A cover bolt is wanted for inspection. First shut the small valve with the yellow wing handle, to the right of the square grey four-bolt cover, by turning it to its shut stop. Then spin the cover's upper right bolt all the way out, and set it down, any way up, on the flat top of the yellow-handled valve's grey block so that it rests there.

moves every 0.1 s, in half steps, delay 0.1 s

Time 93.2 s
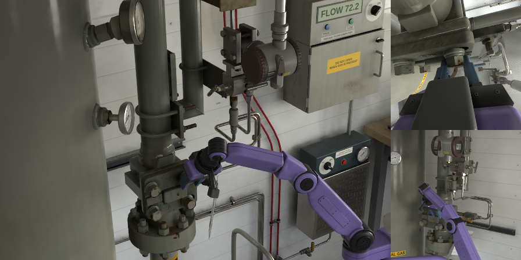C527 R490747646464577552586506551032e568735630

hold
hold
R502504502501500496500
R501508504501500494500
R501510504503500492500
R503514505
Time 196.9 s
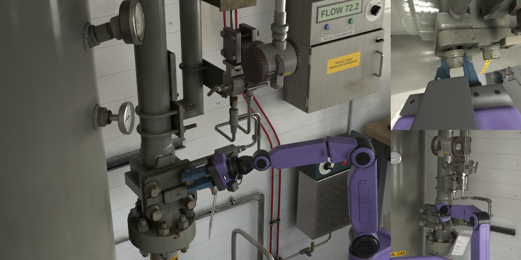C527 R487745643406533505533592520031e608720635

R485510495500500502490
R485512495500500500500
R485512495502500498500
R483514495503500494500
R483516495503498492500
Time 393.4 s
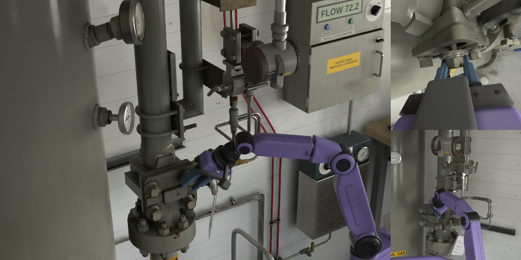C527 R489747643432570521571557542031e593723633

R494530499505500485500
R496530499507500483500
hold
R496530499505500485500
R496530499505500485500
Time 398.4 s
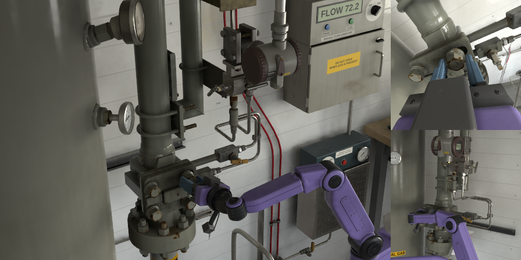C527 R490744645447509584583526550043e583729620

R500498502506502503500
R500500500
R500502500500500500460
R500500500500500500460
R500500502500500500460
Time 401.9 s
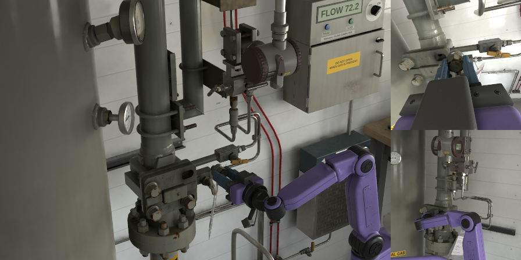C527 R514737645440500580580500560030e604721626

R563484556500490500500
R553486565500488500500
R544488573500488500500
R522490579500488500500
R499494583500490500500
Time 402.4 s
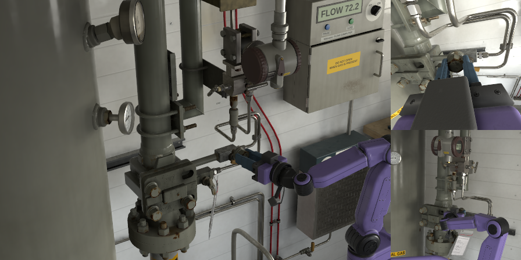C527 R529733665430500572572500570030e633722642

R480498576
R470500564
R469498547
R474498530
R485498514
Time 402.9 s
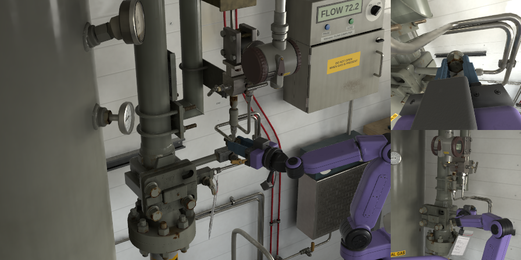C527 R522733681429500570570500571030e629721645

hold
hold
R495504505
R490508508
R493508507
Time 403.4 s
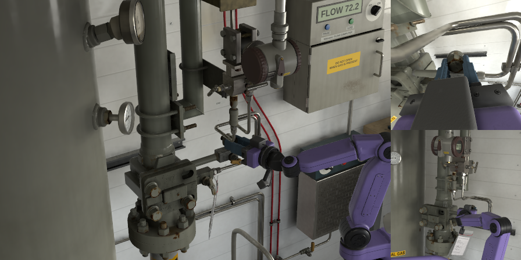C527 R521734683429500570570500571030e627721645

R498506502500498500500
R498506500
R500504500
hold
hold
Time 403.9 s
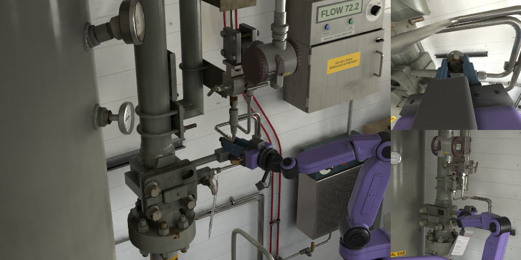C527 R520735683428499570570500572030e627721645

R500504500498500500510
R500504500498500500508
hold
hold
R500500500500500500521
hold
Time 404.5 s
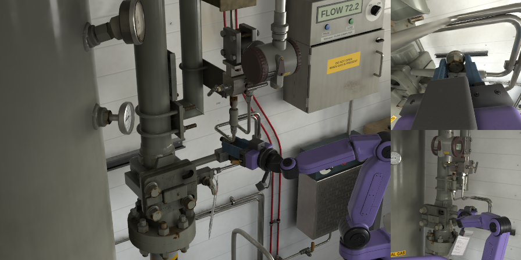C527 R520735683428500570570501572038e627721645

hold
hold
hold
hold
R505500495
R515496484
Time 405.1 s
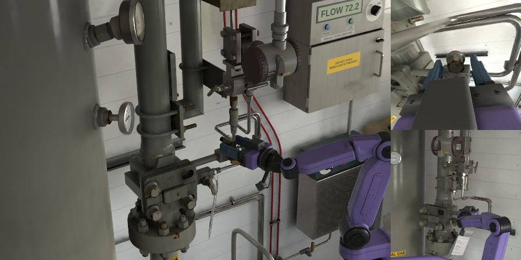C527 R520735683428500570570501572060e628721645

R530496471
R546496458
R556498447
R560498440e552514493
R559500442
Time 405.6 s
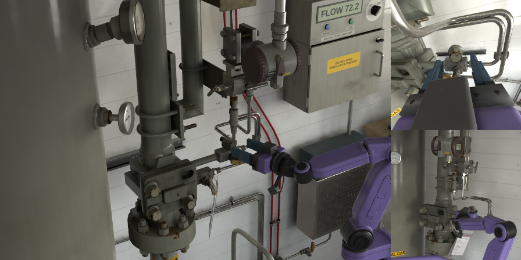C527 R532734672428500570570501572060e640724644

R554500449
R537500464
R517500485
hold
hold
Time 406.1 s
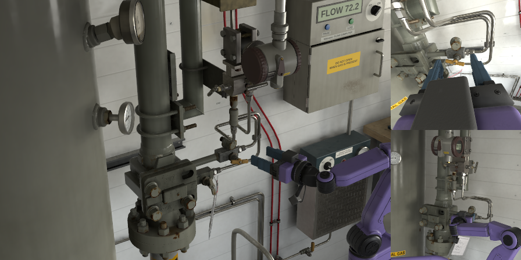C527 R542734662428500570570501572060e646726645

hold
hold
hold
hold
hold
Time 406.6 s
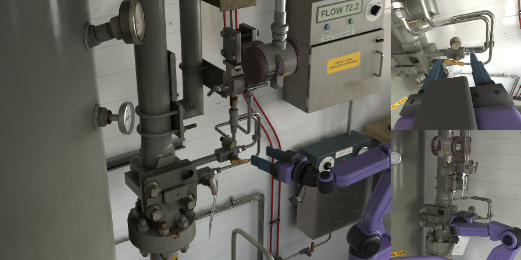C527 R542734662428500570570501572060e646726645

hold
hold
hold
hold
hold
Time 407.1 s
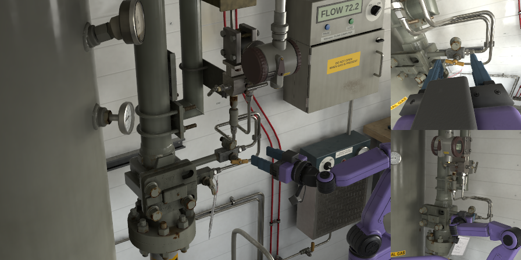C527 R542734662428500570570501572060e646726645

done
